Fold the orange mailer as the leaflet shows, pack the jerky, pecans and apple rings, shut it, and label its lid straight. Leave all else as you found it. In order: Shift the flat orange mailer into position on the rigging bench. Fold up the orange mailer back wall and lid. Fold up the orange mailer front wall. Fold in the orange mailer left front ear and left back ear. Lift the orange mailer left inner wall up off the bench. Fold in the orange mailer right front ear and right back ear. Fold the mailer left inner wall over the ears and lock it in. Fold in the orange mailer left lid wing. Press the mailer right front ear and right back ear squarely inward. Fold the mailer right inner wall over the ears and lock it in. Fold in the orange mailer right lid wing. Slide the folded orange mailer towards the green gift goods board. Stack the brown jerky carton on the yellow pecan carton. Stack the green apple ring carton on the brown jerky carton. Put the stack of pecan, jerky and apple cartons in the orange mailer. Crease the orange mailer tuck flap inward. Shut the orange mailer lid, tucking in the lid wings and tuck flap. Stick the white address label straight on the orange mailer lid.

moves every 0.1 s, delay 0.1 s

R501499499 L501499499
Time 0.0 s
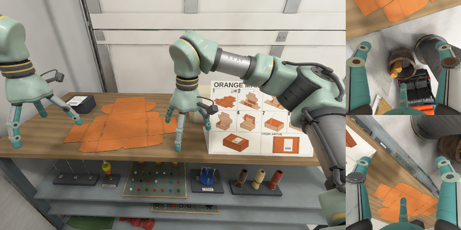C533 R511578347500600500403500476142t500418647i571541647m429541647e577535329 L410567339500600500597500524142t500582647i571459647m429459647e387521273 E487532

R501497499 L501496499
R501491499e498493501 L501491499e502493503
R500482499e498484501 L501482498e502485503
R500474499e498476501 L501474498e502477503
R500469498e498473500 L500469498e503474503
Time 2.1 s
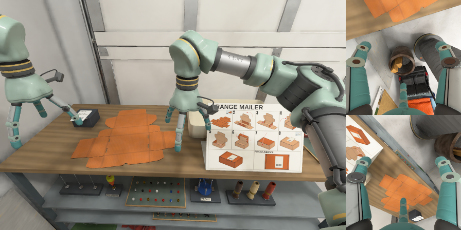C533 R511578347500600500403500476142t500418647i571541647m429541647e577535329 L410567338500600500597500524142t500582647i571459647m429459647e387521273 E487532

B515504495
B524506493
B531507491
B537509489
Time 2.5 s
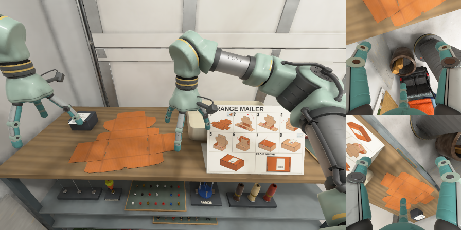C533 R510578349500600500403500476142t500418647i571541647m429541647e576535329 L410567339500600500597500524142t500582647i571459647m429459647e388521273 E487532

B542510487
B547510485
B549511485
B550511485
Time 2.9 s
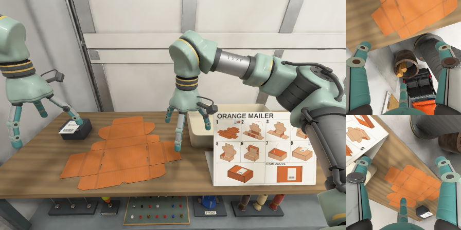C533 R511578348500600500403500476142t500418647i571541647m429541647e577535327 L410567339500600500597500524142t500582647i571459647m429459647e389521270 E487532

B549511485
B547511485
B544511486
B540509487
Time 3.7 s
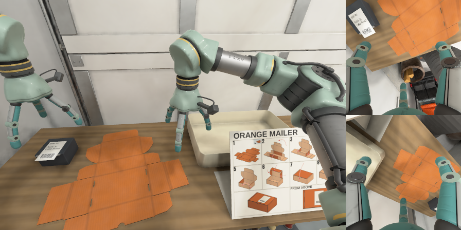C533 R511578347500600500403500476142t500418647i571541647m429541647e578535327 L411567338500600500597500524142t500582647i571459647m429459647e388520270 E487532

hold
hold
hold
hold
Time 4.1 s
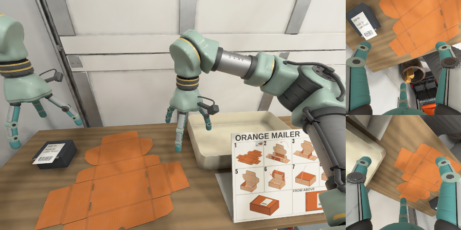C533 R511578347500600500403500476142t500418647i571541647m429541647e577535328 L410567338500600500597500524142t500582647i571459647m429459647e387520272 E487532

hold
hold
hold
hold
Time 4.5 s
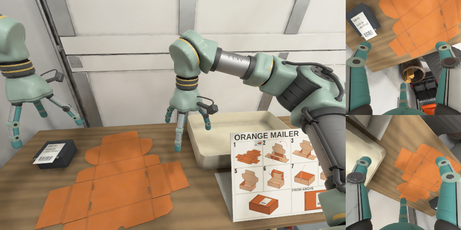C533 R511578348500600500403500476142t500418647i571541647m429541647e577535328 L410567339500600500597500524142t500582647i571459647m429459647e387521272 E487532

hold
L501498498 E503502
L501499499 E521516
E551537
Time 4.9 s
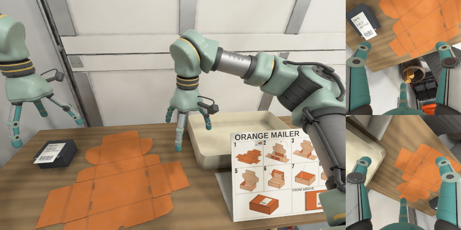C534 R512578347500600500403500477142t500418647i571541647m429541647e578535328 L411567339500600500597500523142t500582647i571459647m429459647e388521274 E487533

R500500500 E582560
E601574
E599573
E577556
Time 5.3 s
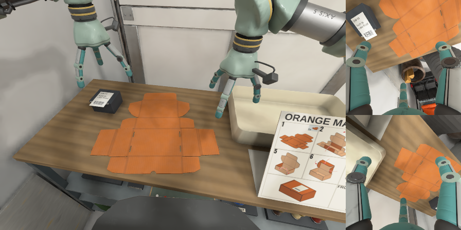C548 R551573340500600500401500511142t500418647i571541647m429541647e607529300 L454562366500600500599500490142t500582647i571459647m429459647e410515311 E507547

hold
hold
hold
hold
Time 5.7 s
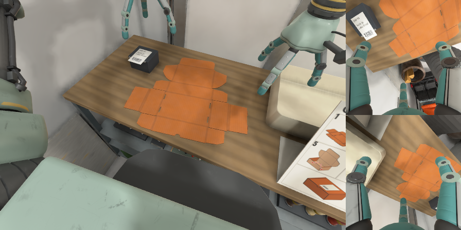C556 R573569329500600500405500531142t500418647i571541647m429541647e619526278 L483559375500600500595500469142t500582647i571459647m429459647e429512331 E518555

hold
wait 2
R492511498502503503500 L500517500498495499500t500492500i493504500m507504500
R485525498504505507500 L499534502496490498500t500488500i489506500m511506500
R480535498505507509500 L499548504495487497500t500489500i490506500m510506500
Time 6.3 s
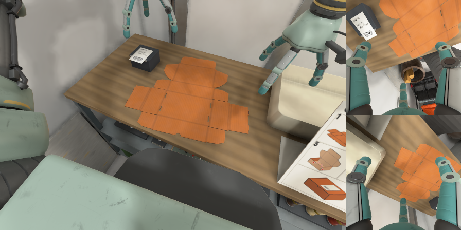C556 R572572329498600501406498533142t500418647i571541647m429541647e620531279 L484562375501600498596499472138t500577647i567461647m433462647e428516333 E519555

R479535499505507510500 L499548505495486497500t500492500i491505500m509505500
R478535498505507510500 L499548504495486497500t500494500i490506500m510506500
R478535497505507510500 L499547503495486497500t500495500i490506500m510506500
R479535497505507510500 L499547503496487497500t500494500i491505500m509505500
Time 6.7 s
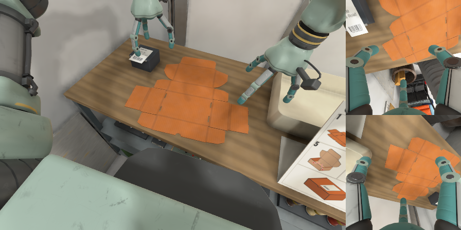C556 R563586329486599508410484541142t500418647i571541647m429541647e623547279 L483581377505600492599494490111t500566647i554469647m446469647e426529336 E519555

R479534498505507510500 L499547504496487497500t500493500i496502500m504502500
R479535498506507510500 L500548504495486497500t500492500i496502500m504502500
R479535498506507509500 L500547504495486497500t500492500i497502500m503502500
R479535498505507509500 L499548504495486497500t500500499i495503500m505503500
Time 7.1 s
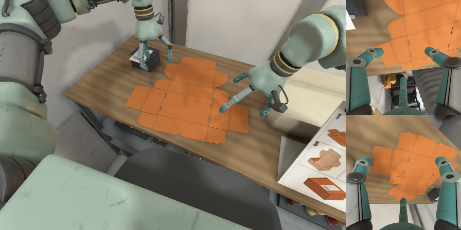C556 R556597329476596516416472547142t500418647i571541647m429541647e623559278 L483597379510599488599491506097t500558647i548472647m452472647e425538338 E519555

R479535498505507510500 L499547504496487497500t500489499i481511497m519511497
R479535498505507510500 L499547504496486497500t500498500i499500500m501500500
R480533497505507509500 L499544503496487497500t500496500i498501500m502501500
R486521498504505506500 L500529501497491498500t500502500i509495501m491495501
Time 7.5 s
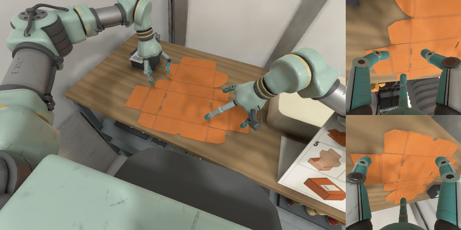C556 R547613329465590525426457552142t500418647i571541647m429541647e622579273 L483617381517597483596488526076t500551647i538478646m462478646e425553339 E519555

R494509498502502503500 L500513500
R499501499
hold
hold
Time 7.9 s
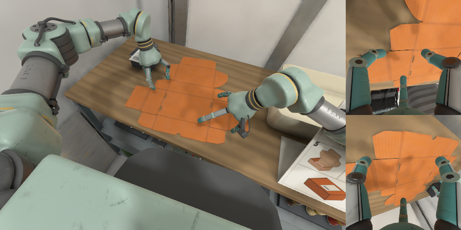C556 R544617329463588529430453554142t500418647i571541647m429541647e621583272 L483623381519597483594487532087t500552646i544474647m456474647e426556339 E519555

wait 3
R501498498 L500497498
R501497498 L501496497
hold
hold
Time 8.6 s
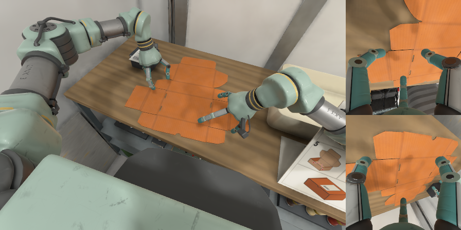C556 R545617329463588528430453554142t500418647i571541647m429541647e621583272 L483623381519597483594487532087t500552646i545474647m455474647e426555339 E519555

hold
R499506499 L500506498
R499514500 L500514497
R499519500 L501519497
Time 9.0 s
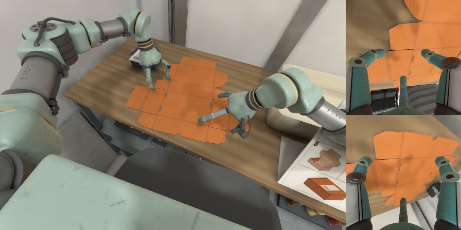C556 R544618329463588528430453554142t500418647i571541647m429541647e621583272 L483624381519597483594487532087t500552646i545474647m455474647e426556339 E519555

R499519500 L501518498
R499514500 L501514498
R500511499 L501510498
R500507500 L501507498
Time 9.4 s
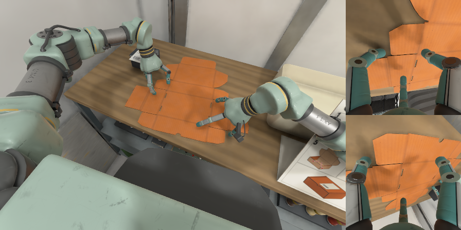C556 R544625329463588528430453554142t500418647i571541647m429541647e620587270 L484631381519597483594487532087t500552646i545474647m455474647e426560339 E519555

R500506499 L500505498
R500506499 L500505498
hold
hold
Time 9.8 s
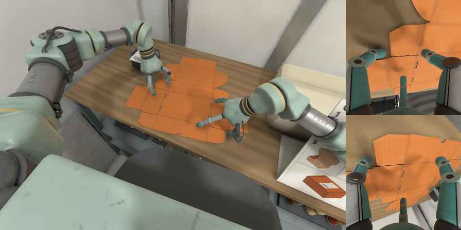C556 R544626330464589528429454554142t500419647i571541647m429541647e620588271 L484632381519597484594487532087t500552646i544475646m455474647e427561339 E519555

Li502499501
Rt500498500
R500504500t500498499 Li503499501
R499503502t500497499 L501503496
R498502504 L502503495i504499501
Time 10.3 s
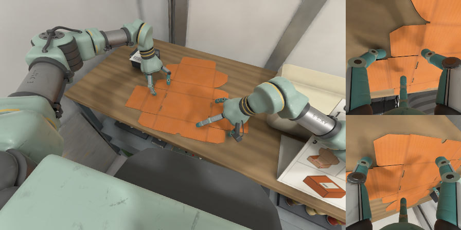C556 R544626330465589527429455554142t500419647i571541647m429541647e620587272 L484632382519597484594487532086t500552646i544474646m455474647e427561339 E519555

R497501505 L503502495
R497501505 L503502495i503499502
R493500501 L503502494
R488500495t500502501 L503502494i500500502
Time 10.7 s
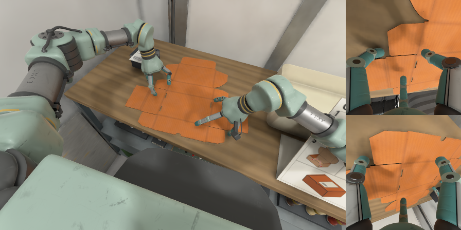C556 R543625331464589527429455555142t500414645i571541647m429541647e618587273 L485631380518597484594487532090t500552646i548472646m455474647e427560339 E519555

R482500488t500504502 L503502494i499501501
R480501482 L502502493i497502501
R478501480t500504501 L498502492i496503501
R477501479 L493502491i494504501
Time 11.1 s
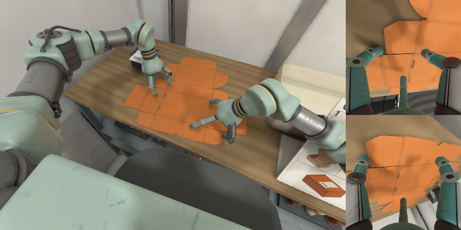C556 R537625327464589528429454554142t500417646i571541647m429541647e616589274 L485631379518597484594488532091t500552646i550472647m455474647e426560339 E519555

R477501479t500503501 L489502490
R477501480 L487502490i494501500
R477501480 L486501489
R477501480 L487501490i497497500
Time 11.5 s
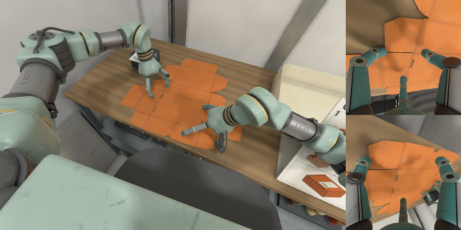C556 R529625320464589528429454553142t500418647i571541647m429541647e613591276 L482631377519597484594487531086t500552646i545478647m455474647e422560337 E519555

R477501480e484515504 L491501492i498496500
R478501481t500501500e482519502 Li499495500
R485500487e487516499
Li501495500
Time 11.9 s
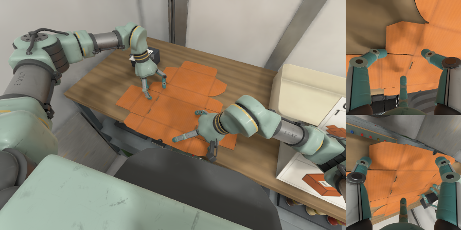C556 R521625313464589528429454553142t500418646i571541647m429541647e606595279 L479631375519597484594487531085t500552646i542476646m455474647e418560336 E519555

R498500497
Li502495501
Rt500501501
Li503495501
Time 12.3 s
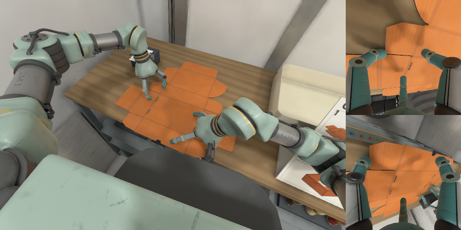C556 R520626313464589528429454553142t500418646i571541647m429541647e605596279 L479631375519597483594487531086t500552646i543475647m455474647e418560336 E519555

R499501499 L498501498
R498501499 L496501497499499500500i504495500 B500500498
R496501500500499501500 L492501497 B500500495
R493501501501498501500 L489501497499498500500i505494500 B499499491
R491501502501497501500 L485501497499497500500 B499499488
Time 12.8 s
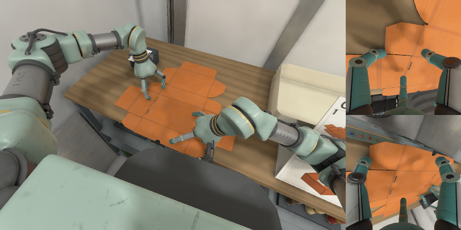C556 R519626313463589527428454553142t500419647i571541647m429541647e605596280 L477631374519597483594487532086t500552646i543474646m455474647e417560335 E519555

R490501502501497501500 L482500496499496500500 B499499486
R488501502500497502500 L479501496499496500500i505496501 B499499483
R486501503500496502500 L476501496499495500500 B499499481
R485501503501496502500t500499499 L474501494500495500500 B499499480
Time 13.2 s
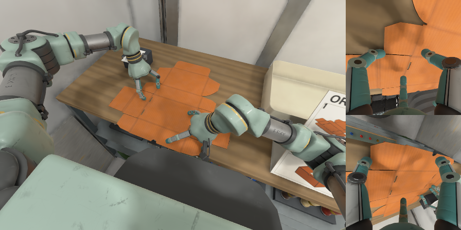C556 R516626315462589526426454550142t500420647i571541647m429541647e602596283 L471631374520597484592487536087t500552646i544473646m455474647e412560333 E519555

R484501503501495501500t500498499 L473501494500495500500 B499499479
R483501503501495501500 L472501493499495500500i506497500 B499499477
R482501503500495501500 L471501493499494500500 B499499477
R483501502500495501500t500498499 L471501493499494499500i506498500 B498499477
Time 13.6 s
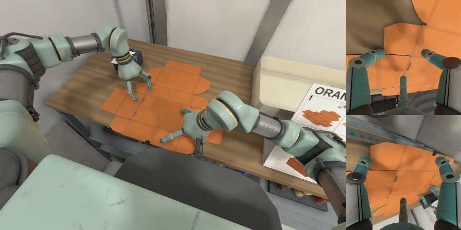C556 R510626316461589524423454545142t500419647i571541647m429541647e597596286 L461631372521597486590487542087t500552646i544472647m455474647e404559328 E519555

R483501502500495501500t500498499 L472501493499495499500 B498499478
R484500501501495502500 L473501492499495500500i506499500 B499499478
R485500501501495502500 L475501491500495500500 B499499480
R487501501500496501500 L478501492500496500500i506499501 B499499482
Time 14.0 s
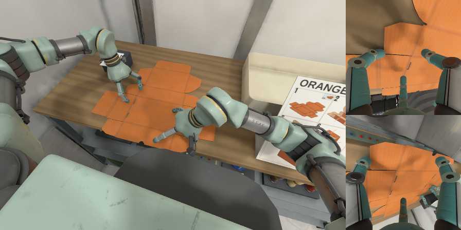C556 R503626317459589521420454539142t500418646i571541647m429541647e591596289 L450631370522597487586487549087t500552646i544473646m455474647e396559323 E519555

R488501501500497501500t500498500 L481501493499497500500 B499499484
R490501500501497501500 L483501494499497499500 B499499486
R492501500501497501500 L487501495499497499500i506499500 B499499489
R494501499 L490501495 B500499493
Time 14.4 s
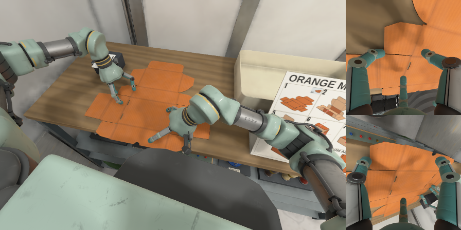C556 R499626318458589519419454536142t500419647i571541647m429541647e588596291 L444631368522597488584487552088t500552646i545473647m455474647e392558319 E519555

R496501499500499501500 L494502497500499500500i506499500 B500500496
Rt500497499
R500501499
Rt500498499 L499501498
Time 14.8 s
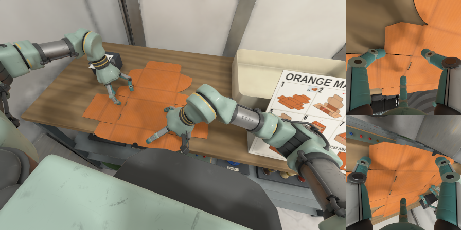C556 R497626318458589518418454535142t500418647i571541647m429541647e586595291 L442631368522597488584487553087t500552646i544474646m455474647e390558318 E519555

hold
hold
R501499499500500500500 L501498499500500500500
R500498499 Li507497501
Re500502502 Le501504501
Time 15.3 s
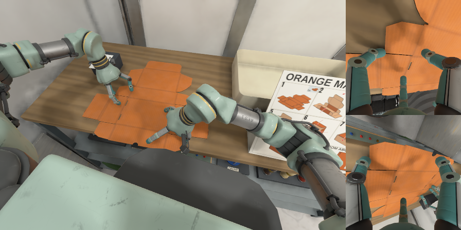C556 R498626318459589518418455535142t500417646i571541647m429541647e586595291 L443631367522597489584487553088t500552646i546474647m455474647e390558318 E519555

Rt500501500e500505504 Le500508500
Re500507506 Le499511500
R501498499e500507506 Li503499500e500511500
R500499499t500501501e500506505 L499500499e500510501
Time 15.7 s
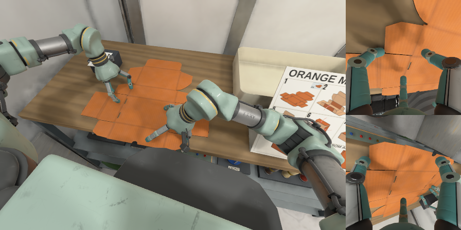C556 R497621318458589518418455535142t500417646i571541647m429541647e586592293 L443627367522597489584487553089t500552646i547474647m455474647e390556317 E519555

R500499499 Li502499500
hold
Rt500501500 Li502498500
hold
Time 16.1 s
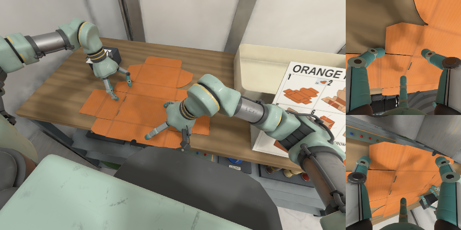C556 R497618317458589518418455535142t500418647i571541647m429541647e586590294 L443624367522597489584487553088t500552646i547474647m455474647e389555317 E519555

hold
Li501498500
hold
R502499500 L500500500
R504499502 L498500502
R506500503 L497500504i501498500
R507500504 L496501505
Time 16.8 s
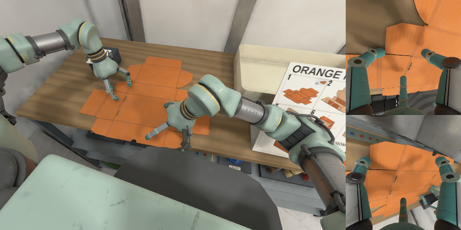C556 R498619318458589518418455535142t500418646i571541647m429541647e587590294 L442624368522597489584487553088t500552646i545474647m455474647e390555317 E519555

R505501504 Li502499500
R503501505t500499500 L500501500
R501501504 L504501498i504499500
R500501502501499501500 L509501497500502500500i505500501
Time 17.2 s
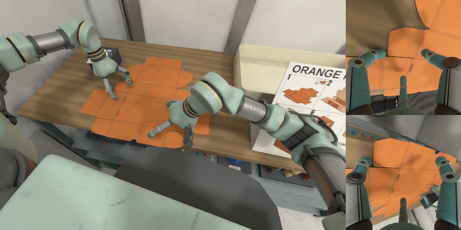C556 R500619320459589518418455535142t500419647i571541647m429541647e588590294 L441625370522597489584487553086t500552646i543473646m455474647e390556318 E519555

R502501494501496501500 L517501498500503500500
R505501485501492501500 L525501499499505499500
R509501476500489501500 L530501500499506499500i502503501
R510501472500488502500t500498499 L533502501499507498500i500505501
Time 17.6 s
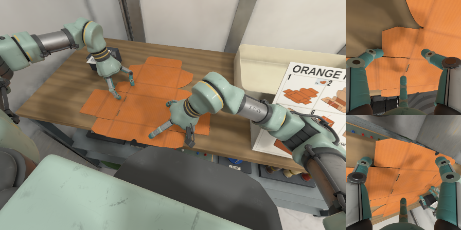C556 R501619317458589516416455530142t500420647i571541647m429541647e591590293 L447624370521597488586488550090t500552646i548470646m455474647e394556322 E519555

R510501472500488502500t500497499 L533502500499507498500
R509501472500488502500t500496498 L532502500498507498500i499506501
R509501472500488501500t500495498 L531502499498507498500i498507501
R509501472499488501500 L530502499499506498500i497507501
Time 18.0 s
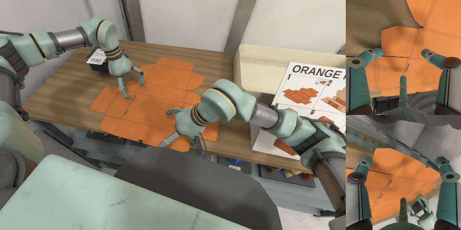C556 R504618309455589510413454518142t500420647i571541647m429541647e594591290 L457624370520597486589488544090t500552646i548471646m455474647e400556326 E519555

R507501475499491501500 L523502495499505498500i497507501
R503501480t500496499 L513502491i497506501
R500500487t500500501 L504501490
Rt500502501 Li496504501
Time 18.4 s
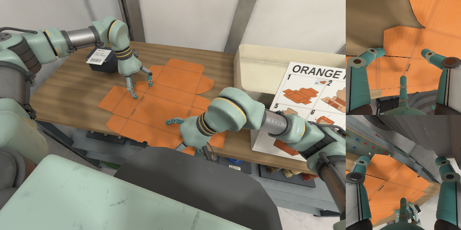C556 R506619300454589505412454508142t500415646i571541647m429541647e597592287 L465624370519597485591488539088t500552646i547475646m455474647e404557329 E519555

hold
Rt500503500
hold
Li495500500
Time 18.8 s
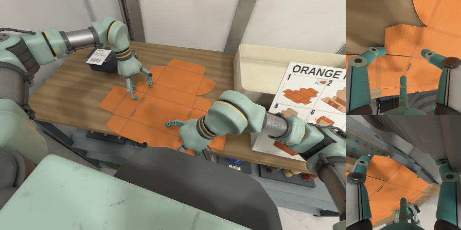C556 R506619298454588504412453508142t500417646i571541647m429541647e598592287 L465624369520597485591487538087t500552646i547478647m455474647e403557328 E519555

Rt500502501
R500498499i496498500m504498500 Lt500495500i492500500m504502500
R501498497i490494500m510494500 L500500499t500488500i487503500m510506500
R501498496i490494500m510494500 L499498502t500488500m510506500
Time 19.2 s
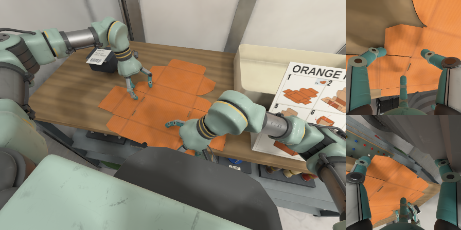C556 R506619298454588504412453509142t500417646i568539647m432539647e597592287 L465624369520597485591487538083t500549646i545477646m457475647e403557328 E519555

R502498495i491495499m509495499 L499493503t500501500i496500500m502501500
R502497495i491495499m509495499 L500486503t500496499i490504498m508504498
R502494495i490494500m510494500 L500479503t500485496i478513493m521512493
R502491495i489494500m511494500 L500475502499498500500t500467489i462521483m537522482
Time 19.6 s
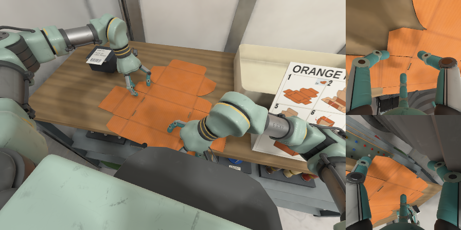C556 R506618297453588504412453508123t500419647i555532646m445532646e598592287 L464622370521597484591487538063t500541646i535480646m467480646e404556328 E519555

R501487496i489494500m511494500 L500478503498496499500t500469489i466519483m533520482
R501484496t500499500i490494500m510494500 L500484505496493499500t500512504i515491506m484491506
R501483497i490494500m510494500 L501492506494490498500t500524509i526485512m474484512
R501483499i490494500m510494500 L502496507493488498500m475484510
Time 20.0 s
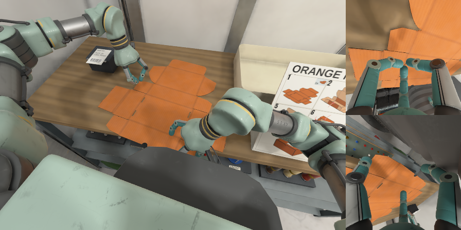C556 R507614296453588504412453508104t500419647i542525647m458525647e598590288 L464615372523596482589487544022t500523643i515491641m485492641e404553329 E519555

R501486504501499499500i490494500m510494500 L502499507493487498500m489493503
R501490508i490494500m510494500 L502499508493486498500
R501495515502499498500i490494500m510494500 L502499507493486498500
R501499519502499497500i490494500m510494500 L502499507492486498500
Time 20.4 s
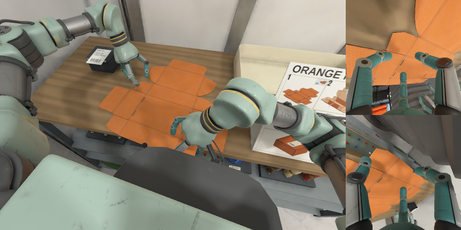C556 R507609298454589505411454507086t500418647i531518647m469518647e597586291 L465615375529593477579490560058t500538647i532482646m468481646e407554330 E519555

R501501523502499496500i490494500m510494500 L502499507492486498500
R500502524502499496500i489494500m511494500 L502499507493487498500
R500502524502498496500i489494500m511494500 L502500507493487498500
R500502524503498495500i489494500m511494500 L502500507493486498500
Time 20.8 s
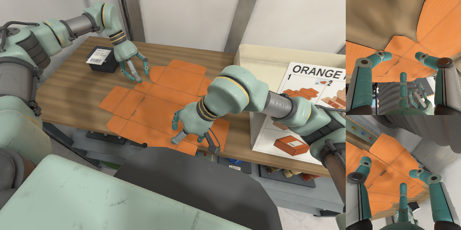C556 R507610307459591506409458505067t500418647i519511647m481511647e596582293 L465615378536590474567495574059t500538647i532482646m468481646e409555332 E519555

R501502525503499495500t500519501i491495495m509495495 L502499507492486498500
R501502525503499496500t500511500i497498500m503498500 L503498507493486498500
R501502525503499496500t500515499i499499501m501499501 L502499507493487498500
R501502524503499496500t500515498i500500502m500500502 L502499507493486498500
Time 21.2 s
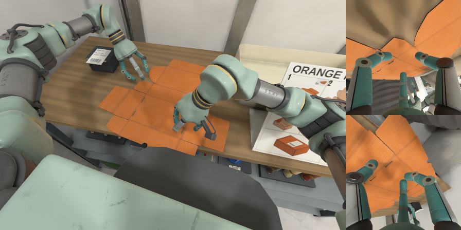C556 R507611317464593508407464501045t500431648i510506646m490506646e593578296 L466615381543586472553501585059t500538647i532482646m468481646e412557333 E519555

R500503524502499496500t500518499 L502500507492486498500
R500503524502498496500t500516500 L502499506493486498500
R500502524502498496500t500512500 L502499506493487498500
R501502524503499496500t500512500 L502499506493486498500
